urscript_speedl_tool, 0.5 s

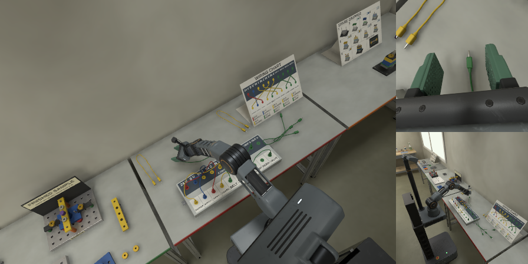R -286 1180 703, -78 60 18, 18 -6 98, 60. Base. Camera 1287, -11 81 58, 99 13 0

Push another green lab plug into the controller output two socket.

speedl(in_tool([-0.047, 0.010, 0.051, -0.02, 0.12, 0.11]), a=5)
rq_move(93)
set_base([0.000, 0.000, 0.000])
